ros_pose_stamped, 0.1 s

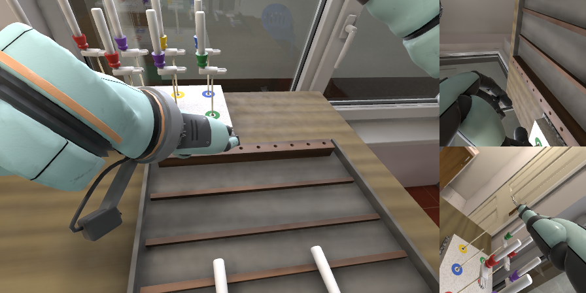R 656 19 290, 16 34 -93, 29 88 37, 25, tips 46 87 63, 22 121 81, 3 129 86. L 509 -28 157, 65 3 -76, -6 100 -1, 19, tips 13 -17 90, 14 -62 91, 6 -36 63. Base. Head -9 23. Camera 289 -14 377, 69 -14 -71, -14 -99 6
right_pose: {position: {x: 0.6556, y: 0.0191, z: 0.2904}, orientation: {x: 0.161, y: 0.968, z: 0.182, w: 0.053}}
right_gripper: {position: 0.0250}
right_thumb: {thumb_x: 0.0464, thumb_y: 0.0872, thumb_z: 0.0625}
right_index: {index_x: 0.0221, index_y: 0.1210, index_z: 0.0812}
right_middle: {middle_x: 0.0032, middle_y: 0.1285, middle_z: 0.0861}
left_pose: {position: {x: 0.5085, y: -0.0283, z: 0.1572}, orientation: {x: -0.028, y: 0.937, z: 0.006, w: 0.347}}
left_gripper: {position: 0.0192}
left_thumb: {thumb_x: 0.0134, thumb_y: -0.0173, thumb_z: 0.0900}
left_index: {index_x: 0.0139, index_y: -0.0618, index_z: 0.0913}
left_middle: {middle_x: 0.0056, middle_y: -0.0364, middle_z: 0.0626}
base: {forward: 0.0000, left: 0.0000, turn_left: 0.000}
head: {pan: -0.150, tilt: 0.398}

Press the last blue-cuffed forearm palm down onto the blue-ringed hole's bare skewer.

right_pose: {position: {x: 0.6558, y: 0.0191, z: 0.2902}, orientation: {x: 0.161, y: 0.968, z: 0.182, w: 0.053}}
right_gripper: {position: 0.0249}
right_thumb: {thumb_x: 0.0469, thumb_y: 0.0870, thumb_z: 0.0627}
right_index: {index_x: 0.0220, index_y: 0.1207, index_z: 0.0818}
right_middle: {middle_x: 0.0032, middle_y: 0.1281, middle_z: 0.0867}
left_pose: {position: {x: 0.4784, y: -0.0598, z: 0.1495}, orientation: {x: -0.024, y: 0.961, z: 0.004, w: 0.275}}
left_gripper: {position: 0.0195}
left_thumb: {thumb_x: 0.0135, thumb_y: -0.0174, thumb_z: 0.0900}
left_index: {index_x: 0.0136, index_y: -0.0621, index_z: 0.0911}
left_middle: {middle_x: 0.0056, middle_y: -0.0364, middle_z: 0.0619}
